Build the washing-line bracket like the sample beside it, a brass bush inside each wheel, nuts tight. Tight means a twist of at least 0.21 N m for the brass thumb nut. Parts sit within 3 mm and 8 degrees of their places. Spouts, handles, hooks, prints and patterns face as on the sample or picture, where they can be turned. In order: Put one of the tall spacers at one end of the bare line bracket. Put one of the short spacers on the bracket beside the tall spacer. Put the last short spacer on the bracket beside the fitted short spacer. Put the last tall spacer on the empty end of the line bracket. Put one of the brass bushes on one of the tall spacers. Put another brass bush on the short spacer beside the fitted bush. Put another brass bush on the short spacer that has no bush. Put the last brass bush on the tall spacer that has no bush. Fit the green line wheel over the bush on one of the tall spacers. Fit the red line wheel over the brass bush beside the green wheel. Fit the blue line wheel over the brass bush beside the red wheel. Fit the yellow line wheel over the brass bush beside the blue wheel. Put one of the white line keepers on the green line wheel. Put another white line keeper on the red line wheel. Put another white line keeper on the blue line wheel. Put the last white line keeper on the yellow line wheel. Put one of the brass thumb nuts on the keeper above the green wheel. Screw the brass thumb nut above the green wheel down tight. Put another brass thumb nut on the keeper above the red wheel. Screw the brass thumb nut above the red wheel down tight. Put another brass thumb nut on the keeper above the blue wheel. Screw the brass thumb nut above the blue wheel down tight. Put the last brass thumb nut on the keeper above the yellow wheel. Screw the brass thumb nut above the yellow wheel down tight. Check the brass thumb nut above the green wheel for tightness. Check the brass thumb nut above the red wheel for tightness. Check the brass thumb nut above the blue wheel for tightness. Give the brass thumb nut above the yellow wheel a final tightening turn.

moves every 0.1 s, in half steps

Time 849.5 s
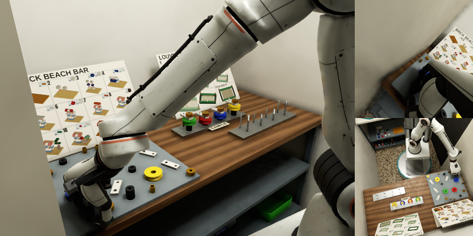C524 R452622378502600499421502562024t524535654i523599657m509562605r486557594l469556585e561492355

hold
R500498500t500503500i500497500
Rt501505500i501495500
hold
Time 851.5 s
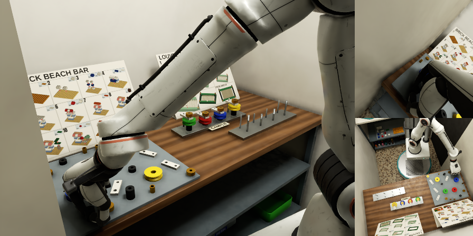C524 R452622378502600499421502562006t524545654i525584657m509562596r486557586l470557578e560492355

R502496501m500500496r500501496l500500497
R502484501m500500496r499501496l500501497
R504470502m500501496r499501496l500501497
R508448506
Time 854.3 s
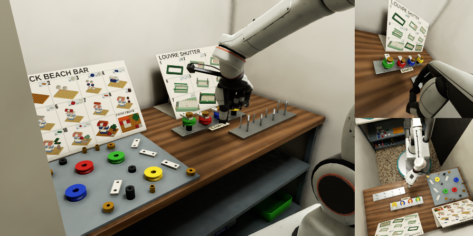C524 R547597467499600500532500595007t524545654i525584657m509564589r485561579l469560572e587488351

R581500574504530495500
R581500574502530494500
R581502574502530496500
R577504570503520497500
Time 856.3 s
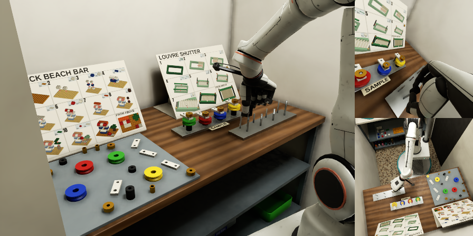C524 R572604492501600504553496585007t524546654i525584657m509564589r485561579l469560572e582490372

R501506498
R501508498
hold
hold
hold
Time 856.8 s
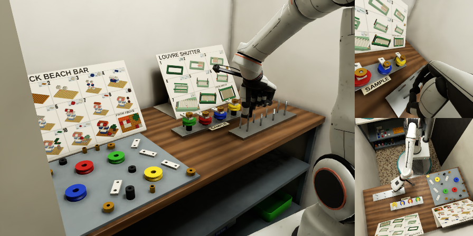C524 R572605492501600504553496585007t524546654i525584657m509564589r485561579l469560572e581490372

hold
hold
R499498497
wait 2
R501500498t500505499i502492496
hold
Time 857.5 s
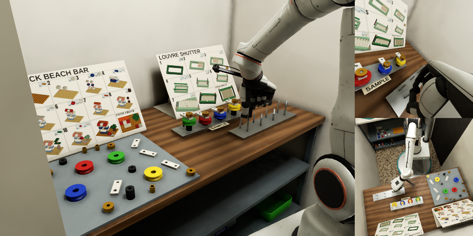C524 R572605492501600504553496585007t524545654i525584657m509564589r485561579l469560572e581490372

R501500498
R501508498
R501518498
R501528498
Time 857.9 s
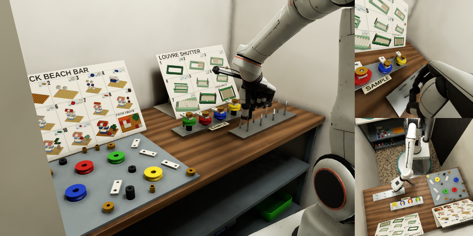C524 R572607492501600504553496585007t524545654i526584657m509564589r485561579l469560572e581490373

R501534498
R500540500
R501542498500500500500
R501536498
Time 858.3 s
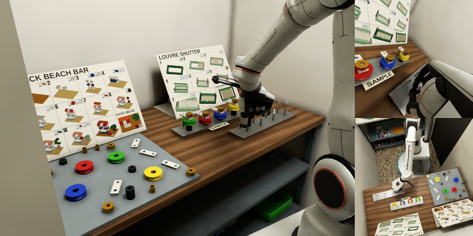C524 R572616492501600503553497585007t524545654i526584657m509564589r485561579l469560572e580492378

R501530498
R500524500
R500514500
R501504498
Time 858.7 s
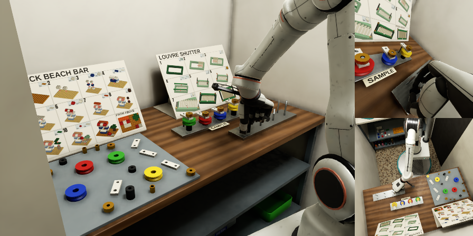C524 R572621492501600503553497585007t524545654i526584657m509564589r485561579l469560572e579493381

hold
hold
Rt500504499i500494498
Rt500501499i500498499
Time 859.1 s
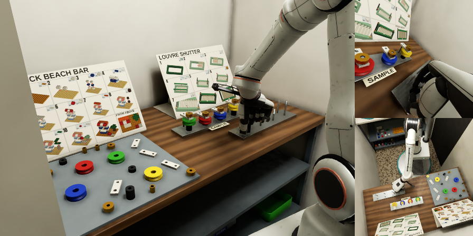C524 R572622492501600504553497585007t524545654i526584657m509564589r485561579l469560572e579493381

Rt500499500i500501500
Rt500499500
Rt500498500i500502500
Rt500497500i500502500
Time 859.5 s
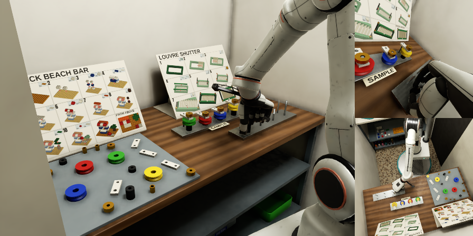C524 R572622492501600503553497585010t524543654i526586657m509564589r485561579l469560572e579493381

Rt500495501i499507500m500499503r500499502l500499502
Rt500497501i499506500m500499504l500500504
Rt501500500i499504500m500500510r500497508l500498505
Rt500502500m500497513r500498505l501497508
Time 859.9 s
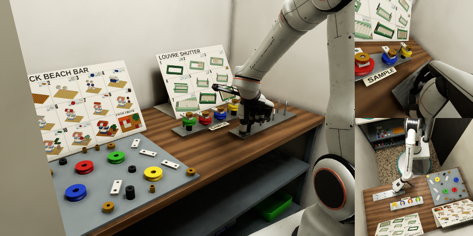C524 R572622492501600503553497585016t524540655i525592657m509562596r486558585l468558577e579493381

Rm500500516r501496506
Rm500500512r501498505l501500503
Rm500503509l501500502
Rm500501500r500500503l501500502
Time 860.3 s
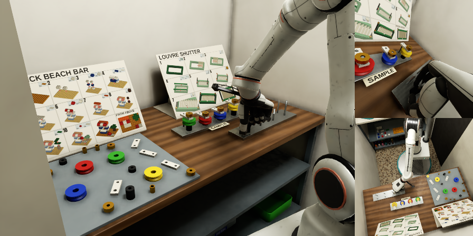C524 R572622492501600503553497585015t524541655i524592657m509562611r487556591l469556583e579493381

Rm500501497r499501502
Rr499501502l500499502
R500496500m500499497
R500482500r500501501
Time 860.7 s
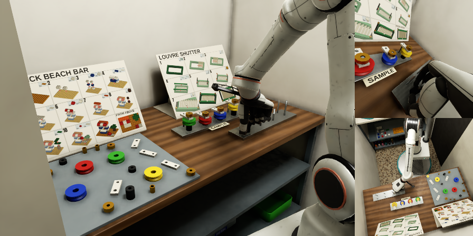C524 R572621492501600503553497585014t524541655i525592657m509562607r486557593l469555585e579493381

R501462498l501500500
R501432498m500500499
R497414497500498500500t500499500i500501500
R480414491498488499500
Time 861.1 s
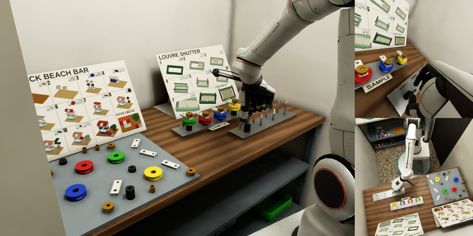C524 R571606491501600504551496586015t524541655i525593657m509562606r486557594l470556585e581491374

R459430484498476499500
R434460476498468499500
R419486471497464501500
R411498470499464502500
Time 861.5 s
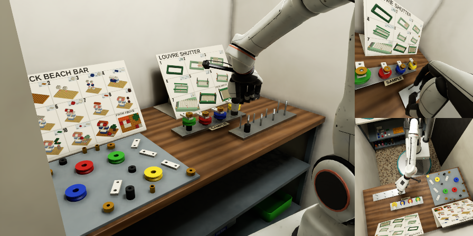C524 R556599486501600503529497596016t524541655i525593657m509562606r486557594l470556585e582489365

R411498470499464502500
R411500468499464502500
R409500467497462501500
R411500468497464503500
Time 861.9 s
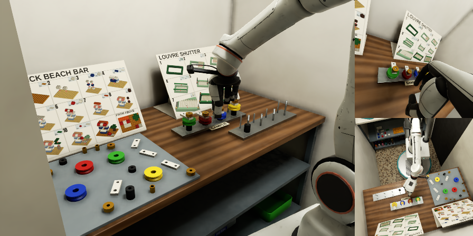C524 R536599480501600502502498600016t524541655i525593657m509562606r486557594l470556585e582489362

R409500469498464504500
R411502470499464502500
R409500469499462502500
R409500469497462503500
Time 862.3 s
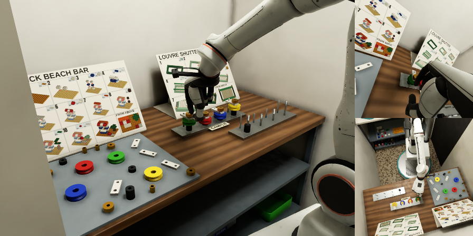C524 R517599473501600502474498597016t524541655i525593657m509562606r486557594l470556585e580489363

R411500470497464503500
R411500470498464504500
R411500468498464504500
R411500470499464502500
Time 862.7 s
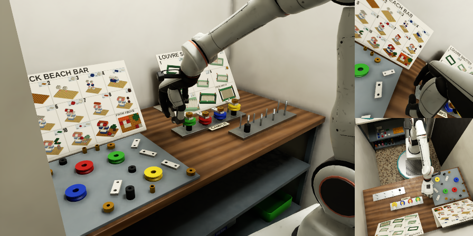C524 R497599467500600501449499586016t524541655i525593657m509562606r486557594l470556585e576490366

R411500470499464502500
R411500468499464502500
R411500468497464503500
R411500470497464503500
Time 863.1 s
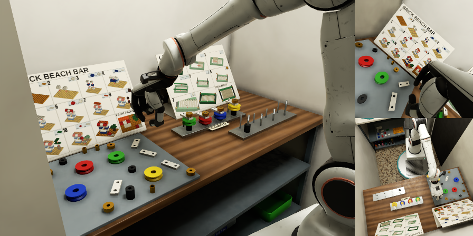C524 R477599460501600500428501569016t524541655i525593657m509562606r486557594l470556585e570492371

R411500470499464502500
R411500470499464502500
R411500468498464504500
R411500468498464504500
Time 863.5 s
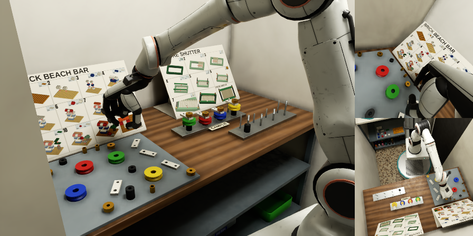C524 R457599453502600500411501546016t524541655i525593657m509562606r486557594l470556585e561495377

R411500470499464502500
R411500470499464502500
R413502469497466501500
R413506469497464503500
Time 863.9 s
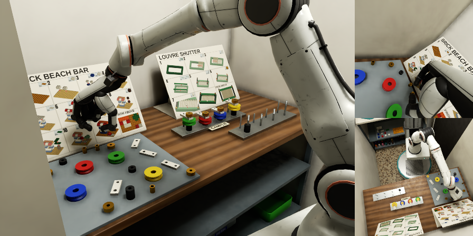C524 R437599447503600500402503520016t524541655i525593657m509562606r486557594l470556585e549502383

R412512471498464504500
R412518471499464502500
R417526471499466502500
R426542475499474502500
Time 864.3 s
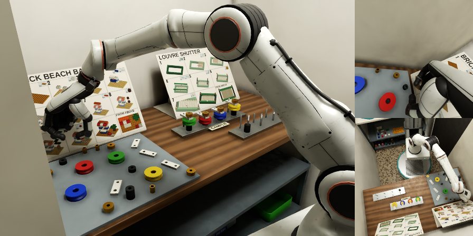C524 R418604441503600501400503494016t524541655i525593657m509562606r486557594l470556585e535515389

R440552478499482502500
R464552487
R485542496498498504500
R497522501
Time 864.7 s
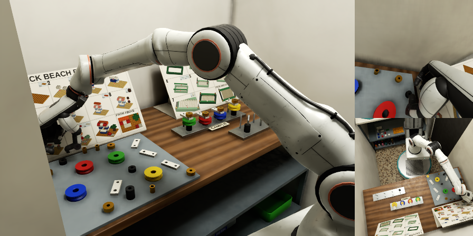C524 R411614438503600500401503488016t524541655i525593657m509562606r486557594l470556585e527524392

hold
hold
hold
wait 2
R504498500
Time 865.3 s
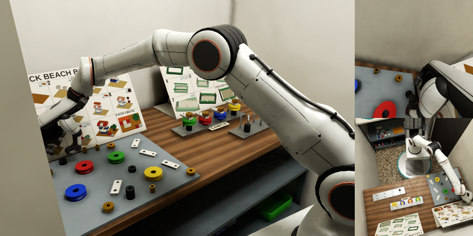C524 R411615438502600500401502488016t524541655i525593657m509562606r486557594l470556585e527525392

hold
R504498500
hold
hold
R503504499
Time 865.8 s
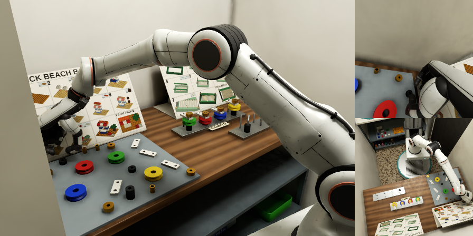C524 R411615438502600500401502488016t524541655i525593657m509562606r486557594l470556585e527524392

R503510499
R503516499
R501518498
R501522498
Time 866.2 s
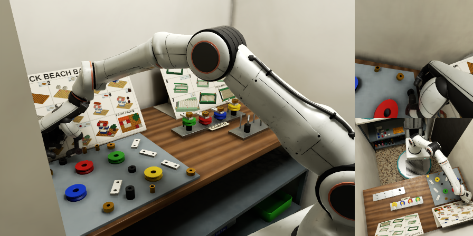C524 R411619438502600500401502488016t524541655i525593657m509562606r486557594l470556585e526526393

R503522499
R503518499
R502514501
R502508501
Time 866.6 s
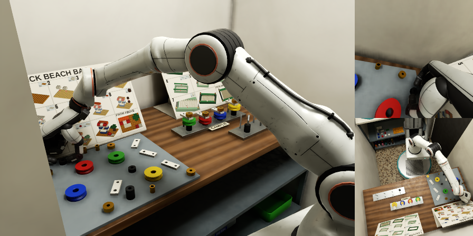C524 R411623438502600500401502488016t524541655i525593657m509562606r486557594l470556585e525527393

R503504499
hold
R503500499
hold
Ri499500500
Rt501503500i500497500
Rt500505500i500495500
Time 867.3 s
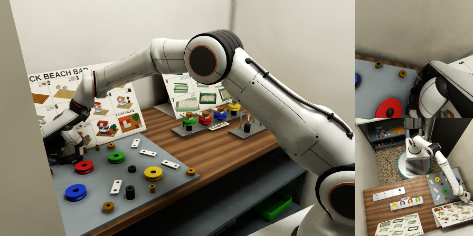C524 R411624438502600500401502488015t524541655i524593656m509562606r486557594l470556585e525527394

hold
Rt500503500i501495501
Ri500495501
Rt500502500
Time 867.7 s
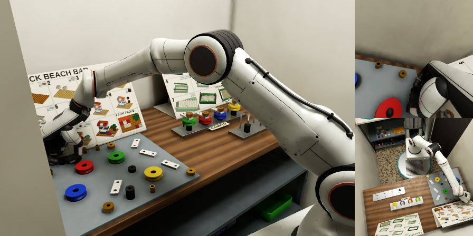C524 R411624438502600500401502488007t524546655i525587657m509562605r486557594l470556585e525527394

Rt500499499i500499499
Rt501502498i501498498m500500496r500500497l500500497
Ri501497498m500499495r500500496l501500496
Rt500504499i500496499m500500495r500500496
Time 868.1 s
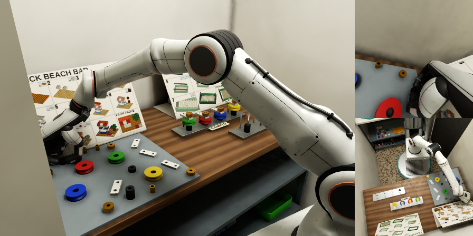C524 R411624438502600500401502488007t525545654i526586656m509562602r486557591l470556582e525527394

Rm500500495r500500496l501501496
Rm500500495r500500496
Rt500504499m500500496r500501496l501501497
R503496499m500500496r500501496l500501497
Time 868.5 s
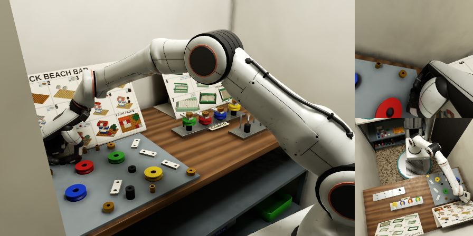C524 R411624438502600500401502488006t524546654i525585656m509562596r486557586l470557578e525527394

R503484499m500500496r500501496l500501497
R504468500
R510444502m500501497r499501497l500501497
R521426507500504500500
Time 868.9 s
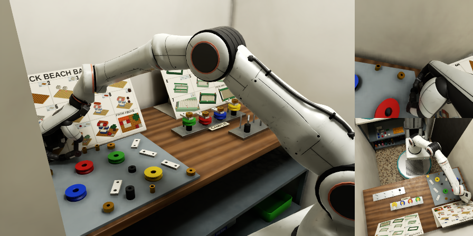C524 R412618438502600500401502488006t524546654i525585656m509562592r486558582l470558575e527525393

R544418515500516500500
R565426521500530500500m500501499r500502499
R581442529500536500500
R591460533500536500500
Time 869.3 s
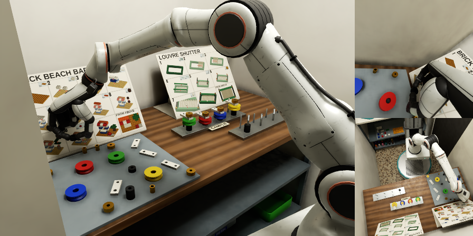C524 R424603443501600500400501507007t524546654i525585656m509563590r486560580l469559573e538511388

R596474535500538500500
R600484536501538498500
R601492535499536497500
R601496535499536497500
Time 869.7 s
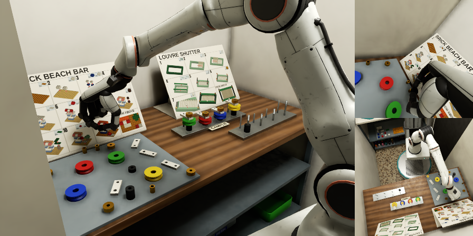C524 R445599451500600499406500535007t524546654i525585656m509563590r486560580l469559573e553500382

R598498536501536498500
R598500536501536498500
R600500536502536496500
R602498537502536496500
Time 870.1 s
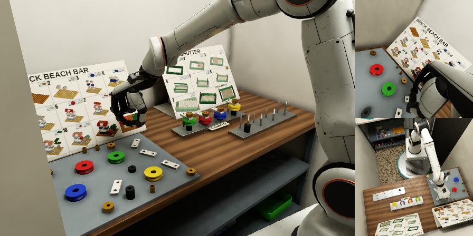C524 R466599459500600499420500560007t524546654i525585656m509563590r486560580l469559573e564494376

R598498536501536498500
R601500535501536498500
R600500536502536496500
R602500537502538496500
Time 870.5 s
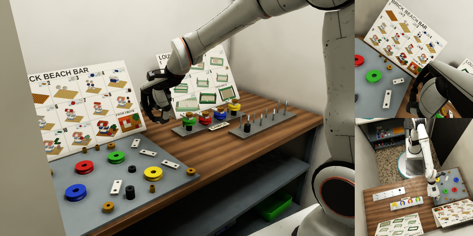C524 R488599467499600499439500579007t524546654i525585656m509563590r486560580l469559573e572491371

R600500536501538498500
R600498536501536498500
R600498536502536496500
R600500536502536496500
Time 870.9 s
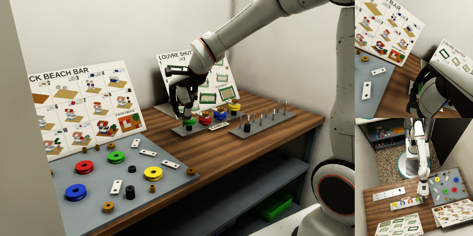C524 R509599475499600499463500593007t524546654i525585656m509563590r486560580l469559573e577490367

R600500536502536496500
R602500537499538497500
R600500536499538497500
R599498538502536496500
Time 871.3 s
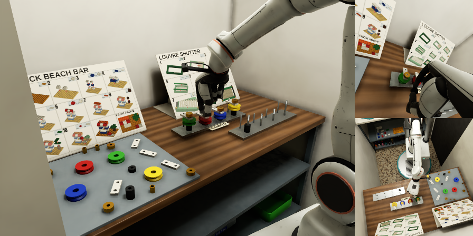C524 R530599483498600499491501600007t524546654i525585656m509563590r486560580l469559573e580489367

R600498536502536496500
R600500536502538496500
R600500536502538496500
R600500536502538496500
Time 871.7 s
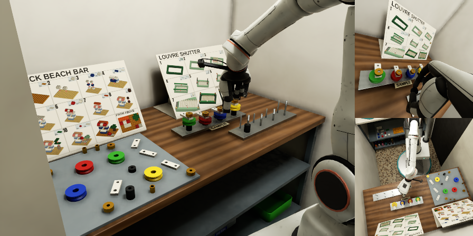C524 R552599491499600500518500598007t524546654i525585656m509563590r486560580l469559573e581490369

R600498536501538498500
R597498538501536498500
R601500539502538496500
R600506536502534496500
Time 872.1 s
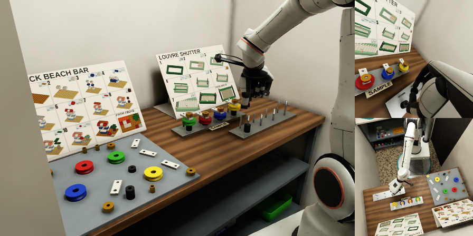C524 R573599499499600500545500589007t524546654i525585656m509563590r486560580l469559573e582491374

R587518531502520496500
R573534527
R545540517
R519536506
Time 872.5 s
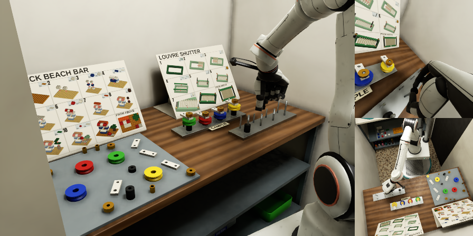C524 R588605504499600500552500585007t524546654i525585656m509563590r486560580l469559573e584493382

R504522500
hold
hold
Rt501503499i501496498
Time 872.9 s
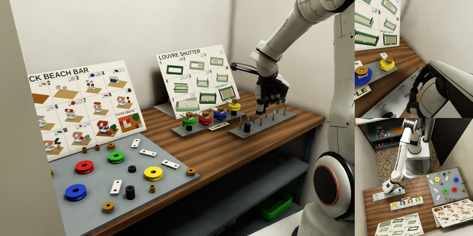C524 R589608505500600501553499585007t524546654i525585656m509563590r486560580l469559573e584493383

hold
hold
hold
R499498497
